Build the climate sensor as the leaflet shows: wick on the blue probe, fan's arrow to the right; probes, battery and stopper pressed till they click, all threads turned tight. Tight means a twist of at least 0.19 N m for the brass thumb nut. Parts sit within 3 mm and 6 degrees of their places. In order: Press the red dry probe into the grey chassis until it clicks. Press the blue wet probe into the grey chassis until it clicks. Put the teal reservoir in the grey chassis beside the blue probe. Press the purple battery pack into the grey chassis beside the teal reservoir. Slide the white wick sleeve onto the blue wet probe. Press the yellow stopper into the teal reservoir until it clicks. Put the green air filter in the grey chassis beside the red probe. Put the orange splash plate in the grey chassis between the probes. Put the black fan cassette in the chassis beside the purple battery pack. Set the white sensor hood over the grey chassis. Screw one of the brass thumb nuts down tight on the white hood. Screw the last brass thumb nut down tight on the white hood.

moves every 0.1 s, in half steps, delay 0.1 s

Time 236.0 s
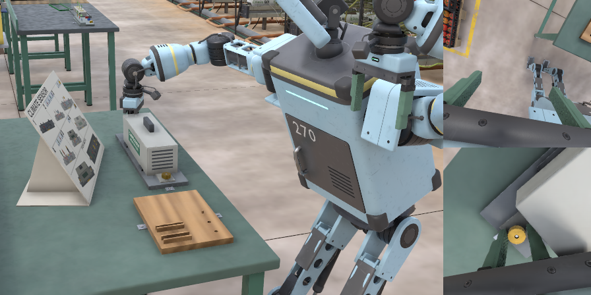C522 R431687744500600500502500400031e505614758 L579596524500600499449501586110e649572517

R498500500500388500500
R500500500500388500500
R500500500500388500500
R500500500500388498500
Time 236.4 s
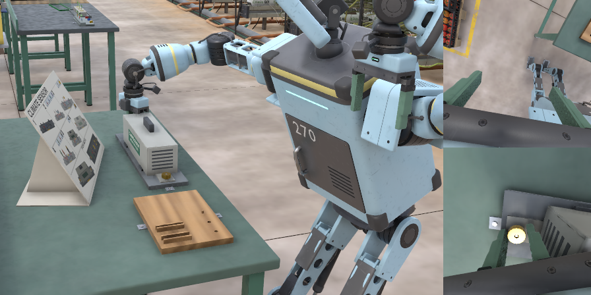C522 R431687744500600500577500436031e505614758 L579596524500600499449501586110e649572517

R500500500500388498500
R500500500500388500500
R500500502500390500500e502506502 Le500500500
R500500500500388500500
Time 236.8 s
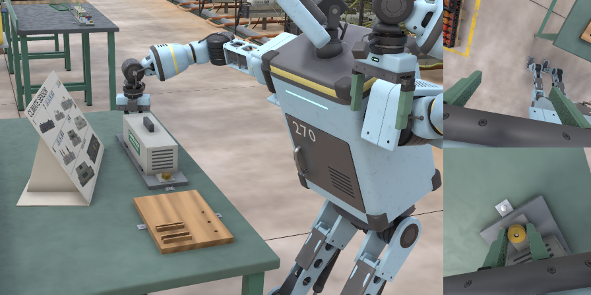C522 R431687744500600500599500516031e505614758 L579596524500600499449501586110e649572517

R498498498500388500500
R500500500500388500500
R500500500500394500489
R500500502500466500500
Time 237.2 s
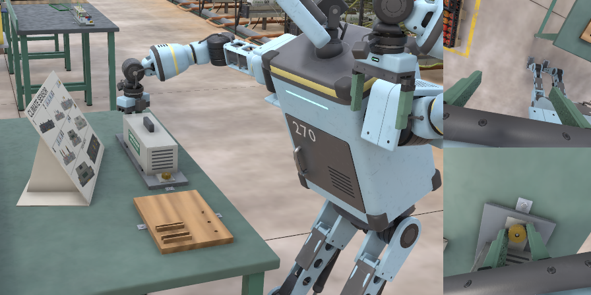C522 R431687744500600500553500585031e505614758 L579596524500600499449501586110e649572517

R500500500500554500500
R500500500500600500500
R500500500500612500500
R500500500500614500500
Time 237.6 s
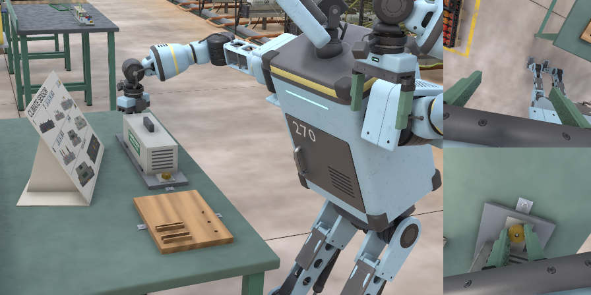C522 R431687744500600500568500573024e505614758 L579596524500600499449501586110e649572517

R500500500500612500500
R500500500500612500500
R502500500500612500500e502506502 Le500500500
R502500500500612500500
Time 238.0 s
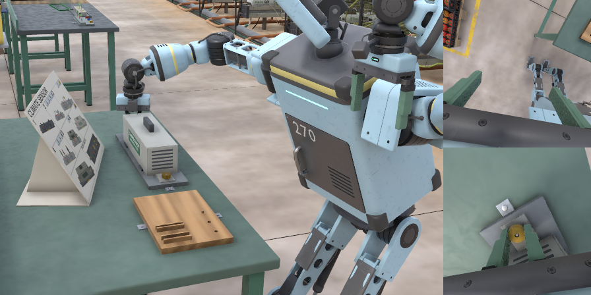C522 R431687744500600500600500496024e505614758 L579596524500600499449501586110e649572517

R502500500500612500500
R502500500500612500500
R502500500500612500500
R502500500500612500500
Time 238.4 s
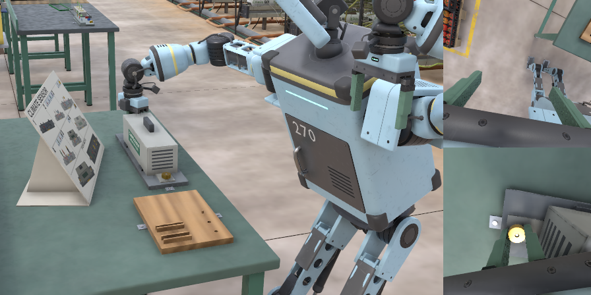C522 R430687744500600500563500422024e505615758 L579596524500600499449501586110e648572517

R502500500500612502500
R504500500500612502500
R504500500500612500500
R504500498500612498500
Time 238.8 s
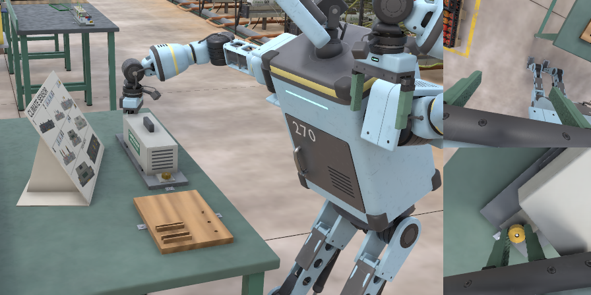C522 R430687744499600500482500402024e505614758 L579596524500600499449501586110e649572517

R502500498500612498500
R502500498500612500500
R502500498500612500500e502506502
R502500498498612500500
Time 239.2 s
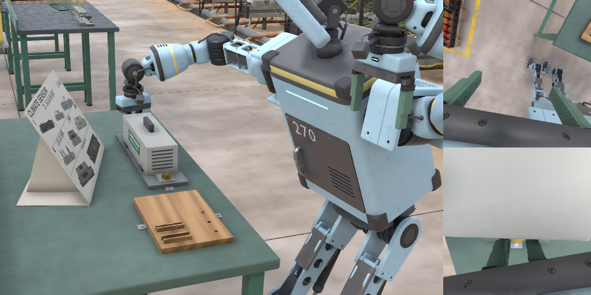C522 R431687744500600500414500449024e505614758 L579596524500600499449501586110e649572517

R502500498498612500500
R502500498498612500500
R502500498500612500500
R502500498500612500500
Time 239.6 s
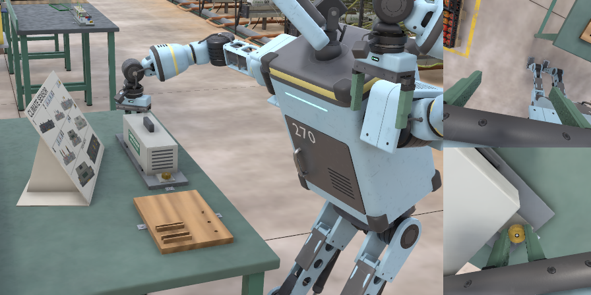C522 R431687744500600500405500532024e505614758 L579595524500600499449501586110e648573517

R500500498500582500500
R500500498500536500500
hold
hold
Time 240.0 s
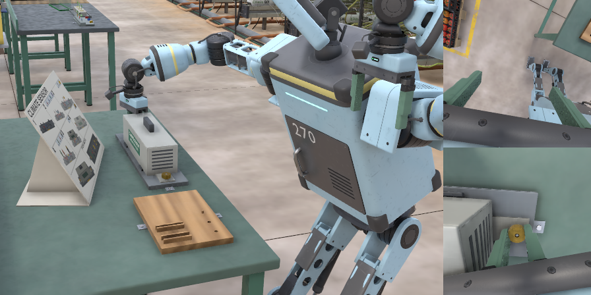C522 R431687744500600500438500579024e505614758 L579596524500600499449501586110e648573517

R500500498500452500510
R500500498500404500508
R500500500500388500500
R500500502500388500500
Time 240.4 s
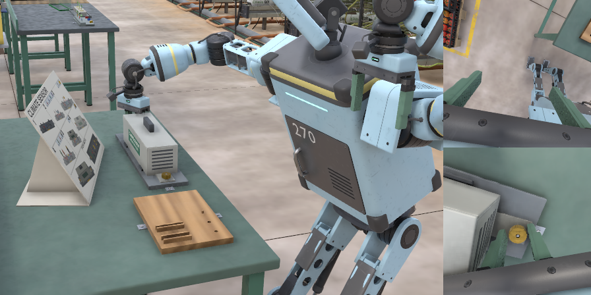C522 R431687744500600500415500553032e505614758 L579596524500600499449501586110e648573517

R500500502500388500500
R500500500500388500500
R500500500500390500500
R500500500500388500500
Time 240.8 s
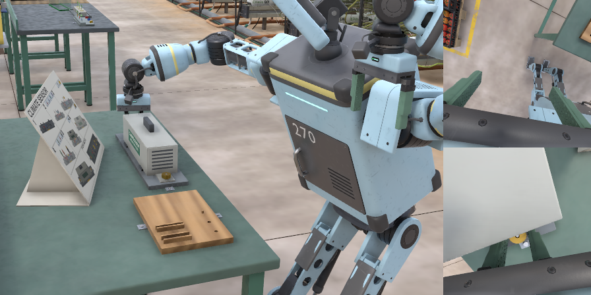C522 R431687744500600500405500470032e505614758 L579596524500600499449501586110e648573517

R500500500500388500500
R500500500500388500500
R500500500500388500500
R500500500500388500500e500506502
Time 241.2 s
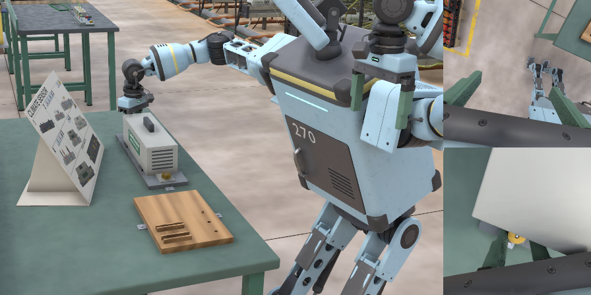C522 R431687744500600500460500408032e505613758 L579596524500600499449501586110e648573517

R500500500500388500500
R500498500500388500500
R500498500500388500500
R502502500502388500500
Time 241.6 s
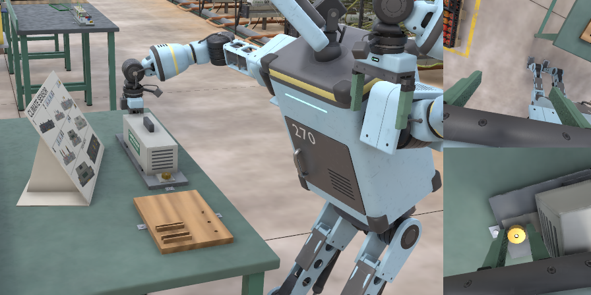C522 R431687744500600499543500410032e505614758 L579596524500600499449501586110e648573517

R500500500500388500500
R500500500500388498500
R500500500500388498500
R500500500500388500500
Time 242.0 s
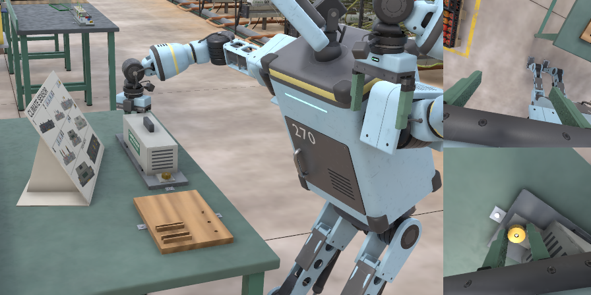C522 R431687744500600500596500473032e505614758 L579596524500600499449501586110e648573517

R500500500500388500500
R500500500500388500500
R500500500500390500500e502508502 Le500500498
R500500502500390500500
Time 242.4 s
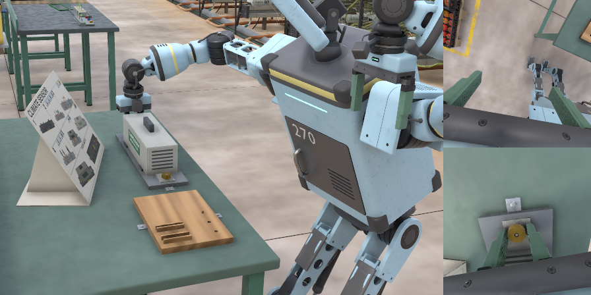C522 R431687744500600500583500555032e505613758 L579596524500600499449501586110e648573517

R498500500500392500489
R500502500500464500500
R500500500500554500500
R500500500500600500500
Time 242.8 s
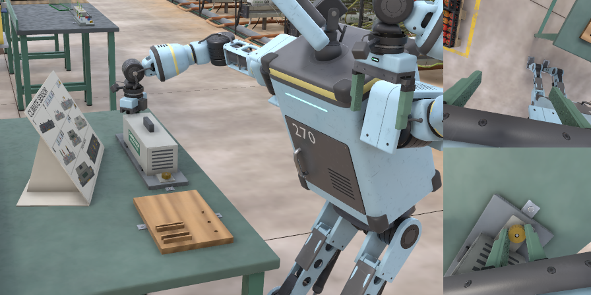C522 R431687744500600500537500593025e505614758 L579596524500600499449501586110e648573516

R500500500500612500500
R500500500500612500495
R500500500500612500500
R500500500500612500500
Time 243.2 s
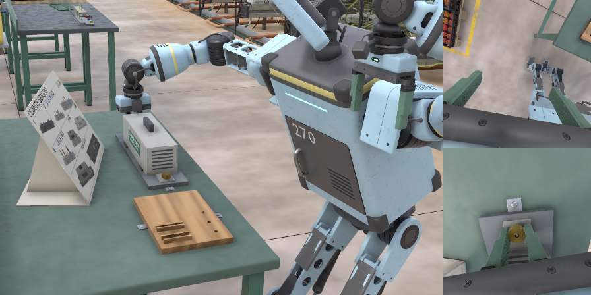C522 R431687744500600500592500538025e505614758 L579596524500600499449501586110e648573517

R502500500500612500500
R502500500500612500500
R502500500500612500500
R502500500500612500500
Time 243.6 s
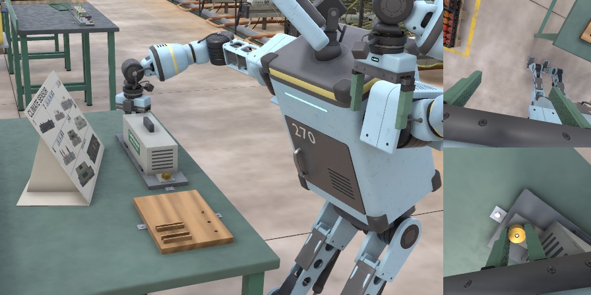C522 R431687744500600500589500455025e505614758 L579596524500600499449501586110e648573517

R502500500500612500500e502504504
R502500500500612500500
R502500500500612500500
R502500500500612500500
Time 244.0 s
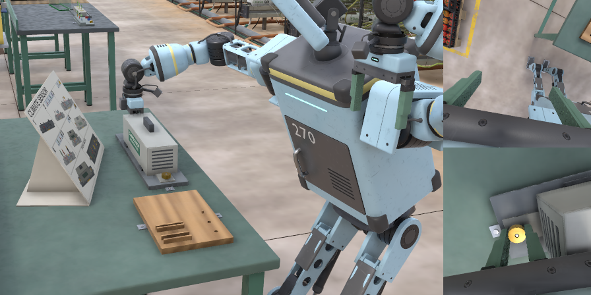C522 R431687744500600500525500403025e505614758 L579596524500600499449501586110e648573517

R502500500500612500500
R502500500500612500500
R502500498500612500500
R502500498500614500500
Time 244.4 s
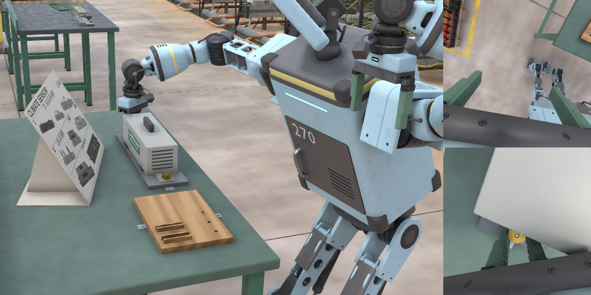C522 R431687744500600500443500418025e505614758 L579596524500600499449501586110e648573517

R502500498500612500500
R502500498500612500500
R502500498500612500500e502504502
R502500498500612500500
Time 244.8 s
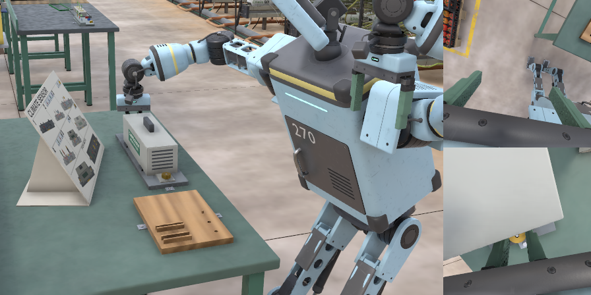C522 R431687744500600500401500490025e505613758 L579596524500600499449501586110e648573517

R502500498500612500500
R502500498500612500500
R500500498500582500500
R500500498500536500500
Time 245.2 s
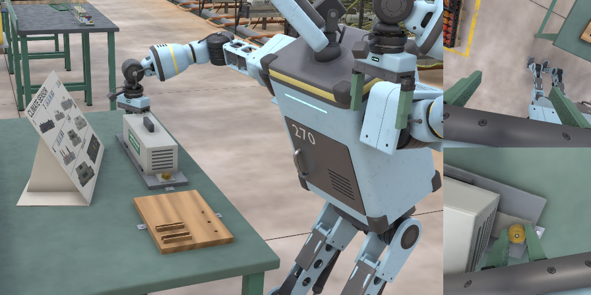C522 R431687744500600500427500568025e505614758 L579596524500600499449501586110e648573517

hold
hold
R500500498500452500510
R500500498500404500506
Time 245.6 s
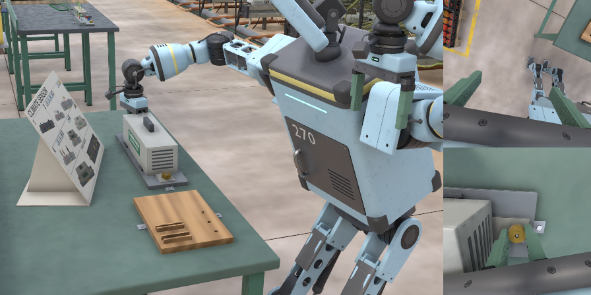C522 R431687744500600500439500579025e505614758 L579596524500600499449501586110e648573517

R500500500500388500500
R500500502500388500500
R500500502500388500500
R500500500500388500500
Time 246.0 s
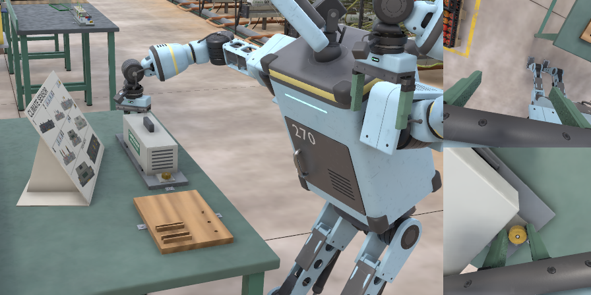C522 R431687744500600500401500513031e504613758 L579596524500600499449501586110e648573517

R500500500500388500500
R500500500500388500500
R500500500500388500500
R500500500500388500500
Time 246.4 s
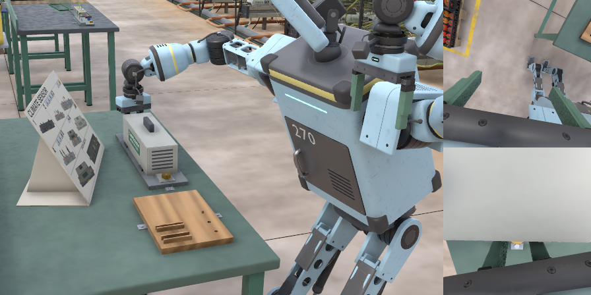C522 R431687744500600500425500433031e504613758 L579596524500600499449501586110e648573517

R500500500500388500500
R500500500500388500500e504506504
R500500500500388500500
R500498500500388500500
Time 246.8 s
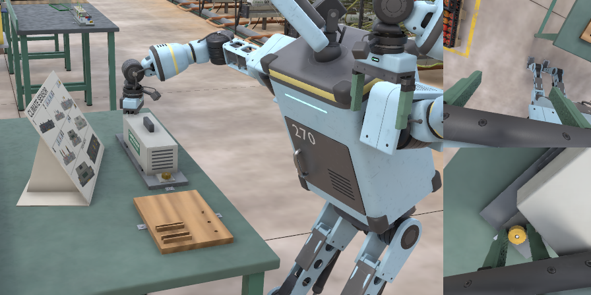C522 R431687744500600500501500400031e505614758 L579596524500600499449501586110e648573517

R500500500500388500500
R500500500500388500500
R500500500500390498500
R500500500500390498500
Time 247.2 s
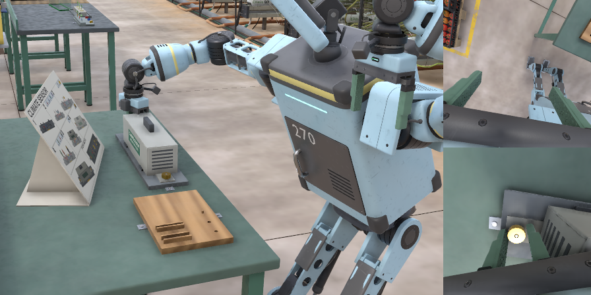C522 R431687744500600500577500436031e505613758 L579596524500600499449501586110e648573517

R500500500500388500500
R500500500500388500500
R500500500500388500500
R500500500500388500500
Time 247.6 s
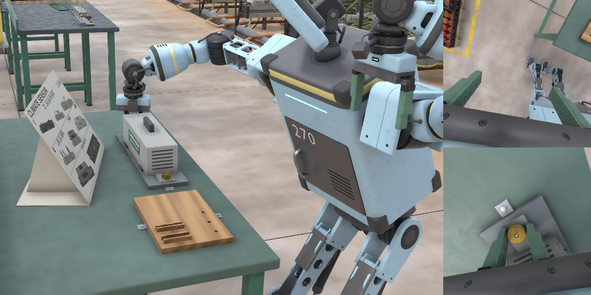C522 R431687744500600500599500515031e505613758 L579596524500600499449501586110e648573517

R500500500500388500500
R500500500500388500500
R500500500500394500489e498508502
R500500500500464500500
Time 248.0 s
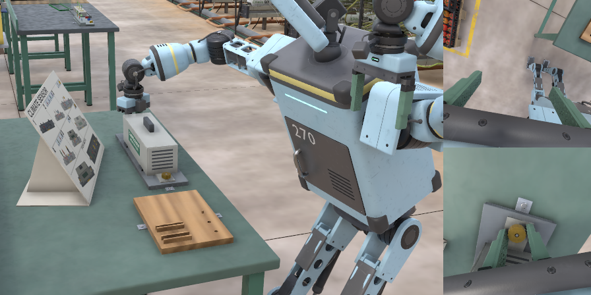C522 R431687744500600500553500585031e505613758 L579596524500600499449501586110e648573517

R500500500500552500500
R500500500500598500500
R500500500500610500500
R500500500500610500500
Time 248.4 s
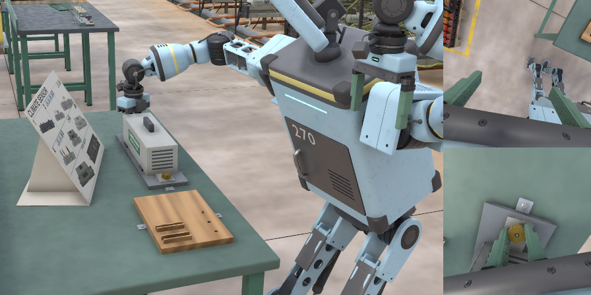C522 R431687744500600500567500574025e505614758 L579596524500600499449501586110e648573517

R500500500500610500500
R500500502500610500500
R500500502500610500500
R502500502500610500500
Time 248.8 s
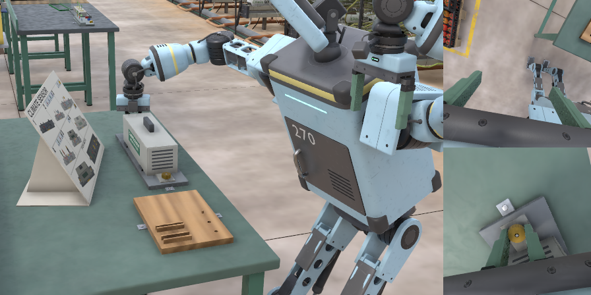C522 R431687744500600500600500499025e504613758 L579596524500600499449501586110e648573517

R502500502500610500500
R502500500500610500500
R502500500500610500500e500504502
R502500500500610500500
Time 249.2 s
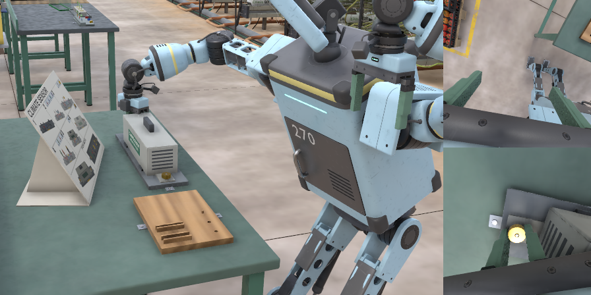C522 R431687744500600499566500425025e504613758 L579596524500600499449501586110e648573517

R504500500500610500500
R504500500500610500500
R502500500500610500500
R500500500500610500500
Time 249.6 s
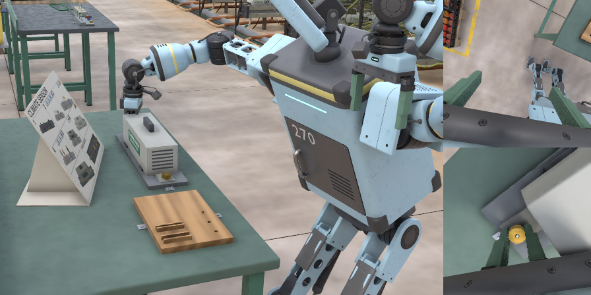C522 R431687744500600499488499401024e505613758 L579596524500600499449501586110e648573517

R500500500500606500500
R500500500500572500500
R500500500500528500500
hold
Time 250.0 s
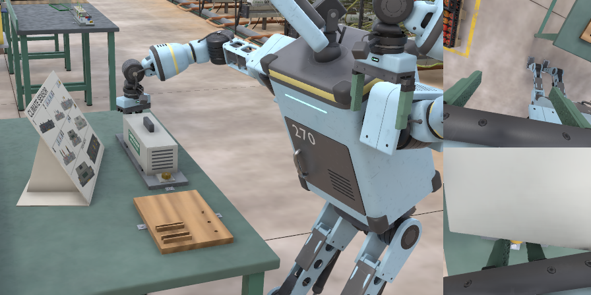C522 R431688744500600500426500433024e505613758 L579596524500600499449501586110e648573517

hold
R500500500500514500490
R500500500500530500500
R500500500500534500500
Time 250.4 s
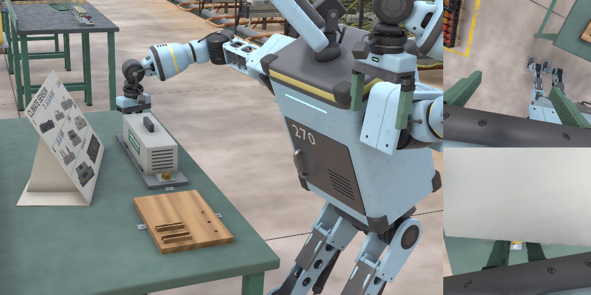C522 R431688744500600500421500438024e505613758 L579596524500600499449501586110e648573517

R500500500500534500500
R500500500500536500500
R500500500500536500500
R500500500500534500500e500506502
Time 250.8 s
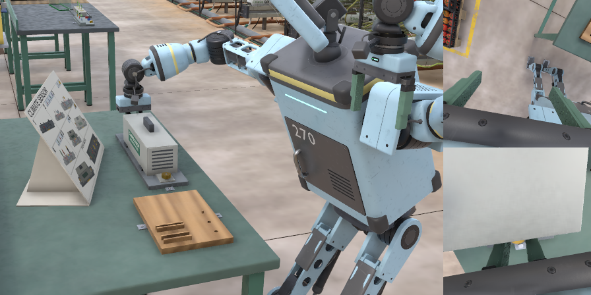C522 R431688744500600500408500462023e504613758 L579596524500600499449501586110e648573517

R500500500500534500500
R502500500500534500500
R502500500500534500500
R502500500500534500500
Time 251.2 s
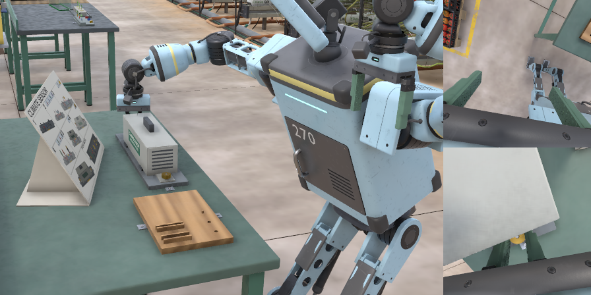C522 R431688744500600500401500487023e505613758 L579596524500600499449501586110e648573517

R502500500500534500500
R502500500500534500500
R502500500500534500500
R502500500500534500500
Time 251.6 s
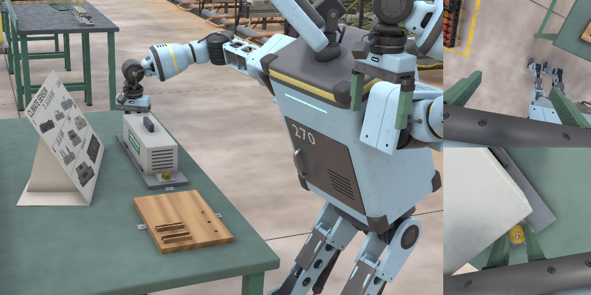C522 R431688744500600500401500514023e505613758 L579596524500600499449501586110e648573517

R502500500500534500500
R502500500500534500500
R502500500500534500500
R502500500500536500500
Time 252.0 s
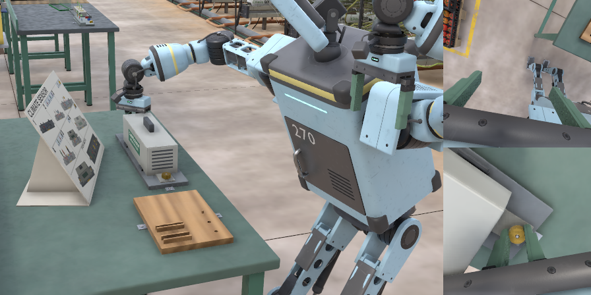C522 R431688744500600500408500539023e504613758 L579596524500600499449501586110e648573517

R502500500500534500500
R502500500500526500500
R500500500500494500500
hold
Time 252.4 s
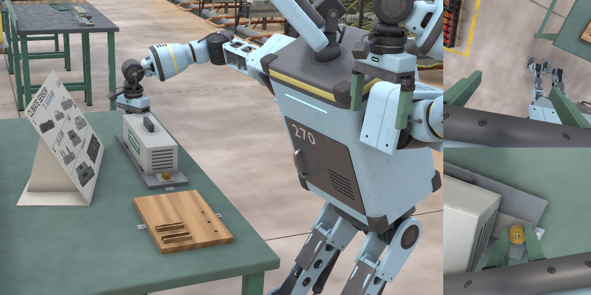C522 R431688744500600500419500559023e504613758 L579596524500600499449501586110e648573517

hold
hold
hold
R500500500500510500500
R500500500500520500500
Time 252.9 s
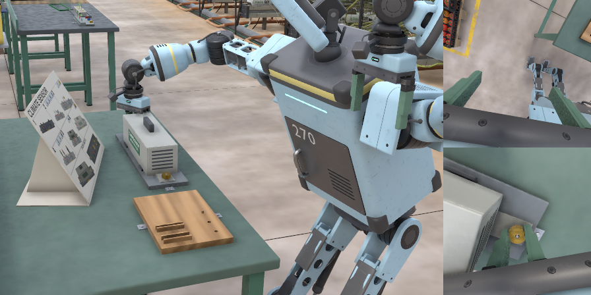C522 R431688744500600500416500554023e504613758 L579596524500600499449501586110e648573517

R500500500500516500500
hold
hold
R500500500500502500510
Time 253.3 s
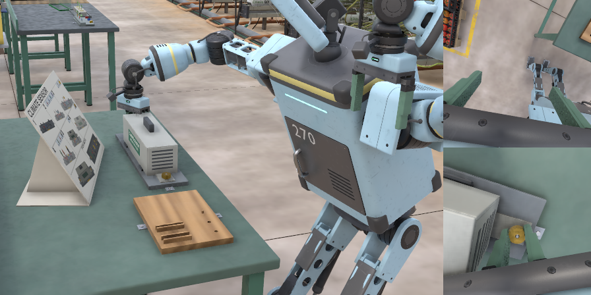C522 R431688744500600500421500561023e504613758 L579596524500600499449501586110e648573517

R500500500500502500509
hold
hold
hold
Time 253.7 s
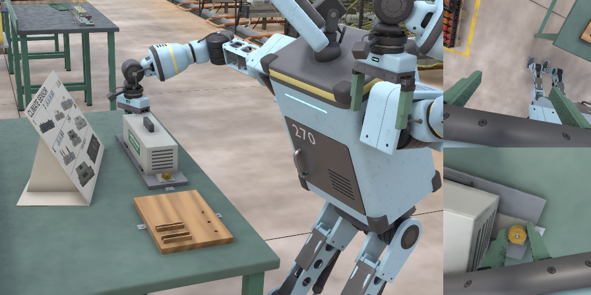C522 R431688744500600500421500562032e504613758 L579596524500600499449501586110e648573517

hold
R500472500
R500444500
R500424500
R502416500
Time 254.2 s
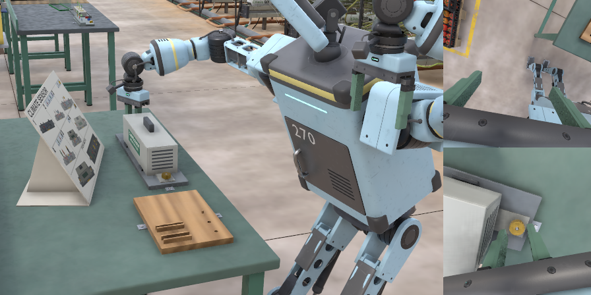C522 R431679744500600500421500562032e505612758 L579596524500600499449501586110e648573517

R504412502
R508414504
R526428510
R544442515e540478517
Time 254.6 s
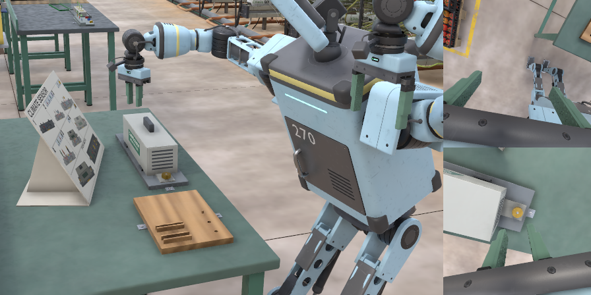C522 R432660745500600500421500562032e508609759 L579596524500600499449501586110e648573517

R550460519
R544476517
R526490512
hold
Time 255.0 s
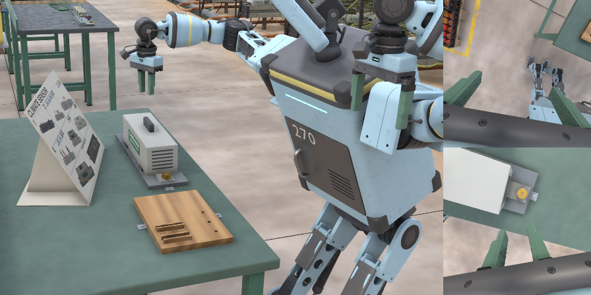C522 R442652749500600500421500562032e517603763 L579596524500600499449501586110e648573517

hold
hold
hold
hold
